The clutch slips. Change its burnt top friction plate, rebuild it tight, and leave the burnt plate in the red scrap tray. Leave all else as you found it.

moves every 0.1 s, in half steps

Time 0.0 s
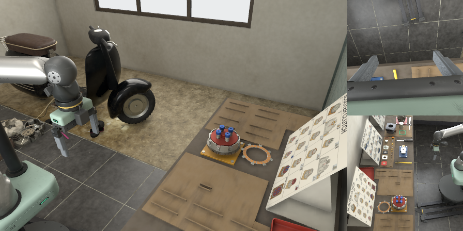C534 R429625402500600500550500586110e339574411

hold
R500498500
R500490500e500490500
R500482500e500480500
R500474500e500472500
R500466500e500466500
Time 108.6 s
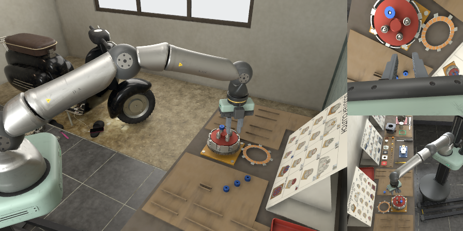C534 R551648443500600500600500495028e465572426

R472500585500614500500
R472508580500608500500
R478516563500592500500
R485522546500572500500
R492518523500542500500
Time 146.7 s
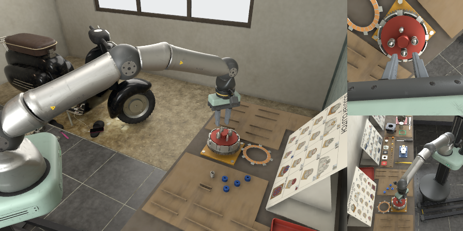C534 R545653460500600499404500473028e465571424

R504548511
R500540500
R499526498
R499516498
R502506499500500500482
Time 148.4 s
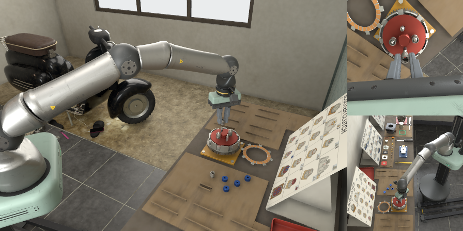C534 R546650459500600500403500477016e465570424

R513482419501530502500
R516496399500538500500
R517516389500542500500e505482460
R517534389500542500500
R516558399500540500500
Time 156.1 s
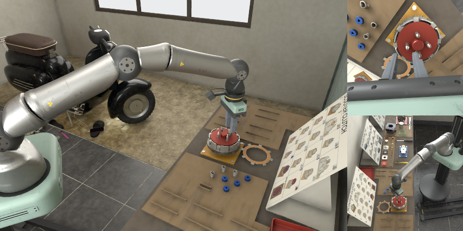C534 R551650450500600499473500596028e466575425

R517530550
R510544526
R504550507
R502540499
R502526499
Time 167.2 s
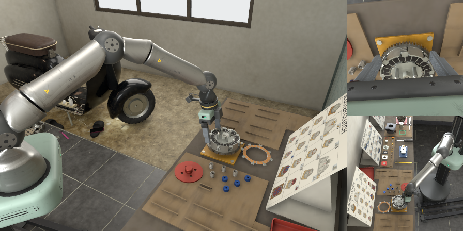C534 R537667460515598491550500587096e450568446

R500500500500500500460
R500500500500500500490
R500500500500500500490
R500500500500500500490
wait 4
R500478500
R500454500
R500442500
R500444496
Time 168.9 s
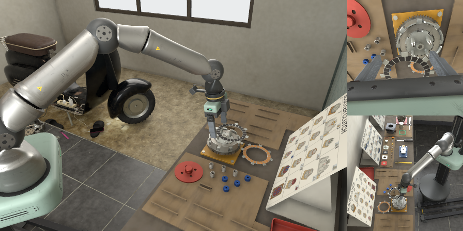C534 R541650444515598492549500587096e450556437

R522492405e518488462
R524494406
R523494404500498500500
R523496404500496500500
R523498404
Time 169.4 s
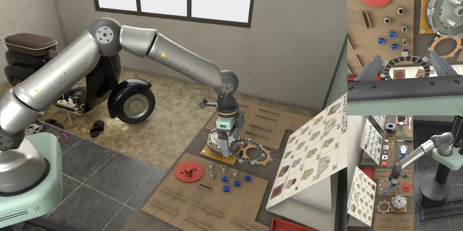C534 R547648418515599492546500589096e456553424

R523500404499498498500
R522500405499496498500
R523500406
R523502404500498500500
R523502404500498500500
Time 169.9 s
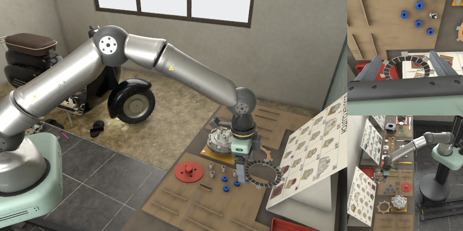C534 R553648394516598492544500590096e462555409

R523502404500498500500
R523506404500496500500
R523508406
R520510410500498500500
R520512417499498498500
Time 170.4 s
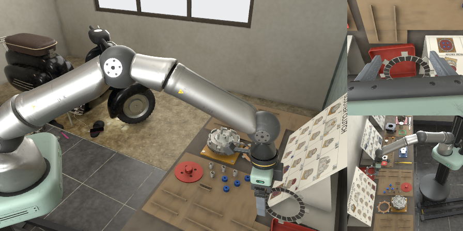C534 R560650367516599493542500591096e469563393

R517516433499498498500
R512518452
R507512475
hold
hold
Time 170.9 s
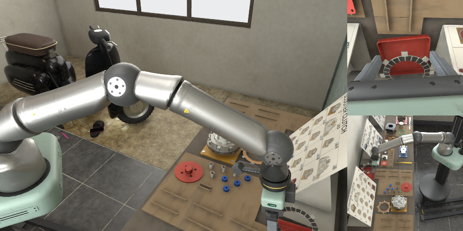C534 R563653353516598493540500591096e471569385

hold
R509512495500498500500
R516528488501496502500
R524544482501496502500
R529550481500496500500
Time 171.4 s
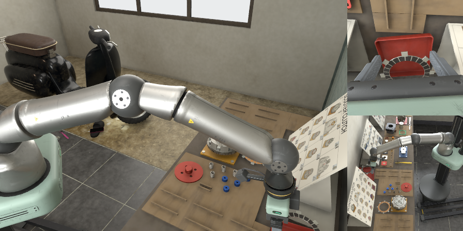C534 R566659351516599493538500592096e474577382

R522558485500496500500
R515564489499494498500
R509558495
R504550500
R500538500
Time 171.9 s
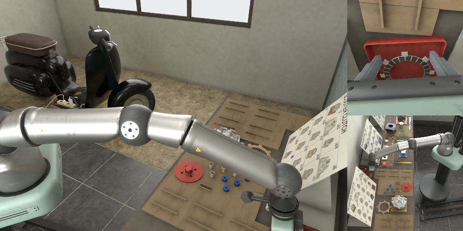C534 R570673349516598493535500594096e477593377

R500526500
R500514500
hold
hold
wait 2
R500502500
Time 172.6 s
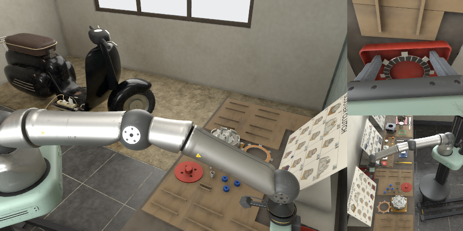C534 R570679349516598493535500594096e477595377

R500506500
R500508500
R500508500
R500508500
R500508500
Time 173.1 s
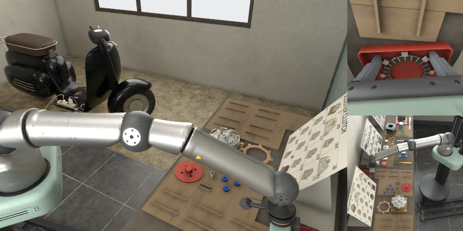C534 R570680349516598494535500594096e477596377

R500500500500500500500
hold
hold
hold
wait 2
R500500500500500500510
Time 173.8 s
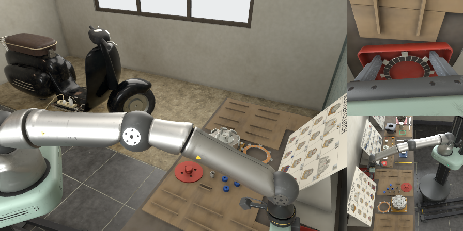C534 R570680349516598494535500594096e477596377

R499500498500500500508
hold
hold
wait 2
R500482500
R500462500
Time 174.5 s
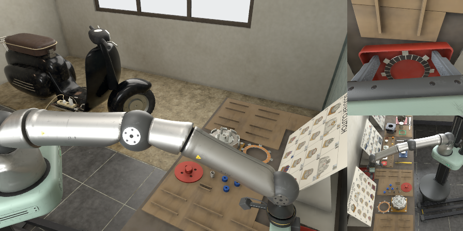C534 R570679348516598494535500594104e477595377

R501454502
R500454504500500500460
R502450515502494499460
R505444534502488496460
R512448565501484495472
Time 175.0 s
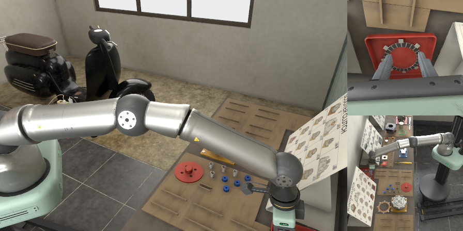C534 R570665352518598496531499595049e475584379

R516456592503482494500
R518466605503480494500
R520474611504480491500
R520484615504480491500
R520488615501480490500
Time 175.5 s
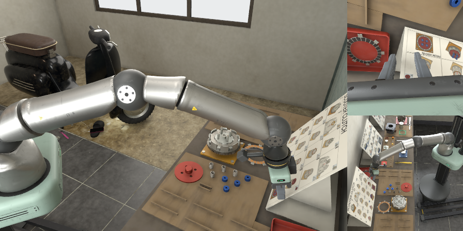C534 R575656378525597502514494599036e474575392

R520496615501478490500
R518500616501478490500
R520506615501480490500
R520512615501480490500
R519520609500480488500
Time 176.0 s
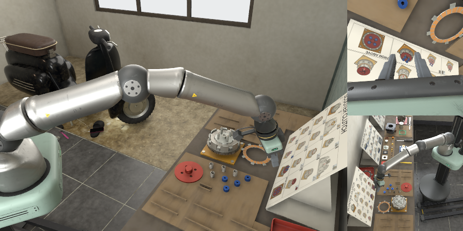C534 R581657414534594509491493599036e473579405

R515528599500482488500
R512538578501484490500
R510546550502488492500
R507550524501490493500
R503548510499490494500
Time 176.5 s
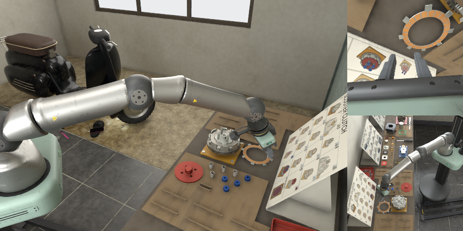C534 R584666432540591514478494597036e474589411

R501530502
R499510498
hold
hold
R500518500500500500495
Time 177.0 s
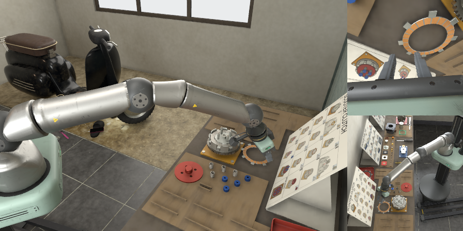C534 R584672432541590515474495597036e475590411

R500534500
R500534500
R500520500
R500512500
hold
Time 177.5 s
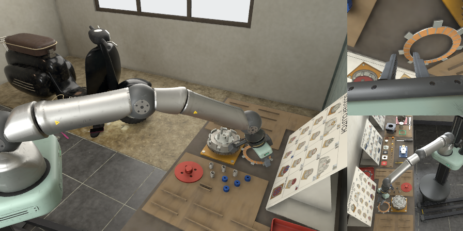C534 R584678432541590515474495597031e475595411

hold
hold
R500502500
R500504500
R500508500
R500508500
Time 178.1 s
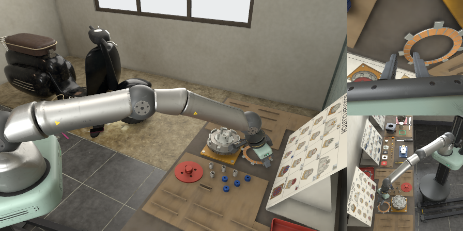C534 R584679432541590515474495597031e475596411

R500506500
hold
hold
R500500500500500500469
hold
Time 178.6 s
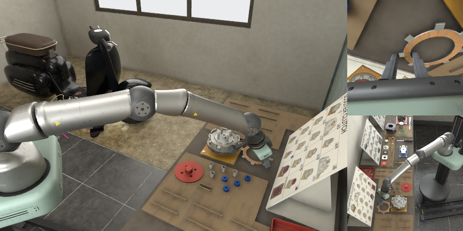C534 R584680432541590515474495597029e475597411

hold
hold
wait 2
R500494500499500498500
R500490500498500497500
R500486500498500497500
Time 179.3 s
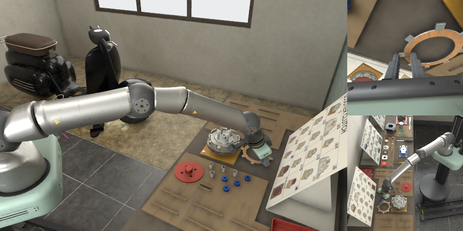C534 R584679432543589514474497597021e475595411

R500486500497500495500
R500486500497500495500
R500488500496500498500
hold
hold
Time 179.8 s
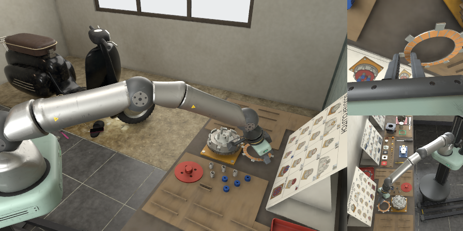C534 R584676432545589512474500597021e474591413

R505500497
R510496497
R508480498
R503462498
R500450500
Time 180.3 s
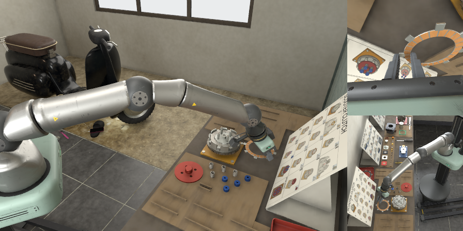C534 R585670432545588512474500597021e474590412

R498448501
R500446500
R500446500
R500448500
R498448501502502499500
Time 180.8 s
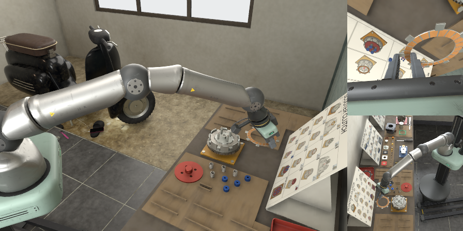C534 R585655432545588512474500597021e473581412

R486450503500512500500e479454524
R470454508500522500500
R447462516500530500500
R430472515498538501500
R419482519498540501500
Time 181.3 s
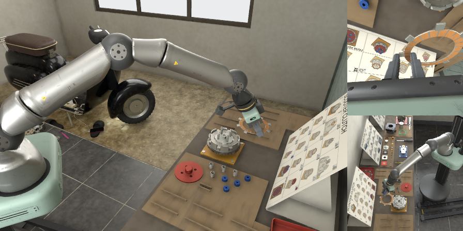C534 R572645435547588500501499600021e462563423

R413490522498540501500
R413498522498542501500
R414506524498542501500
R420514521498538501500
R429518517500534500500
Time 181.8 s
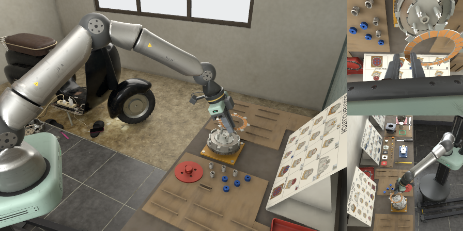C534 R551645440544588484535500594021e444554443

R447526512500528500500
R466530508498522501500
R484520504498512501500
hold
hold
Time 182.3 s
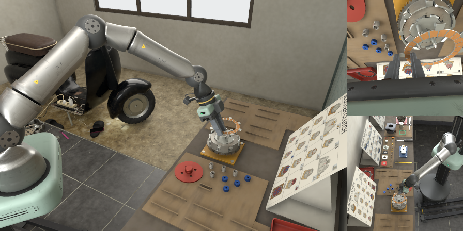C534 R542650442541588477550500587021e438557451

hold
R500530500
R500558500
R501556502
R498538501502500499500
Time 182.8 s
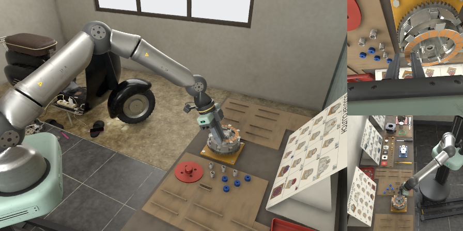C534 R542661443541588477550500587021e441562453

R499518498
R500506500
hold
hold
hold
R500504500
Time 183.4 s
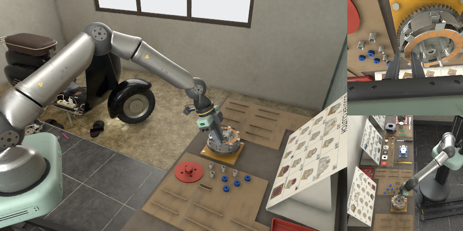C534 R542662443541588477550499587021e441563453

R500508500
R500512500
R500510500
R500510500
R500510500
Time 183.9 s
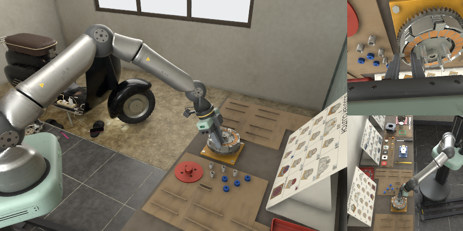C534 R542665442541588477550499587021e442564453

hold
hold
R500500500
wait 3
R500500500500500500510
R500500500500500500506
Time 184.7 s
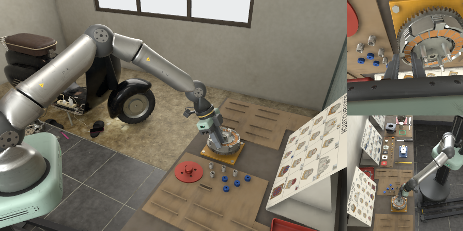C534 R542665442541588477550500587027e442564453

hold
hold
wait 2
R500482500
R500462500
R500450500
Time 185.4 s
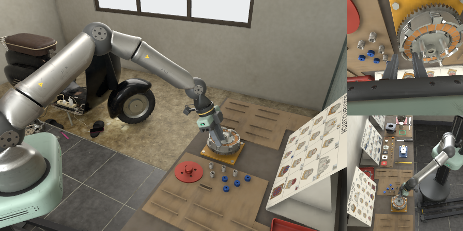C534 R542661442541588477550499587027e441562453

R498450497501500502513
R480454486505500509500
R455464470509500516500
R429480453513500523500
R409498441514500529500
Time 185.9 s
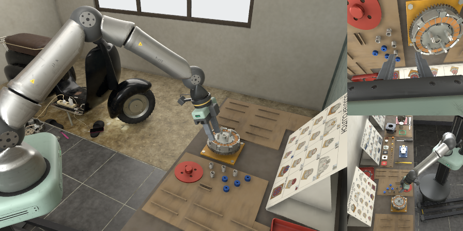C534 R533650436531593483550499587040e438547443

R403518435516500532500
R406538441518500531500
R429554456516500528500
R454564476513500523500
R476560491508500518500
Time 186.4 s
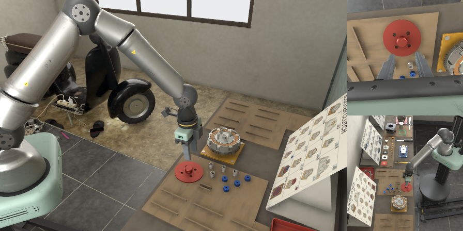C534 R512661423506600497549499587040e443540428

R491544496505500513500
R497524499504500507500
hold
hold
hold
